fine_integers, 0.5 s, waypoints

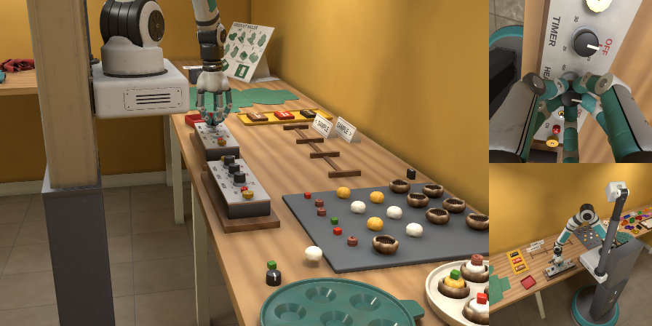R 311 346 102, 0 0 -100, 74 -67 0, 20, tips 0 -17 147, 17 -5 146, 11 15 146, -11 15 146, -17 -5 146. Base. Camera -33 -1287 528, 25 91 -32, 96 -26 -1
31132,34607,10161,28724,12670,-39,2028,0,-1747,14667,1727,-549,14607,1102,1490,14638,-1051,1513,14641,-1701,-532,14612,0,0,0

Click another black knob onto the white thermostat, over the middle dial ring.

31006,34706,9348,28871,12227,6,539,0,-128,13759,-282,223,13309,-285,-362,13291,203,-334,13294,344,59,13364,-6,8,-1
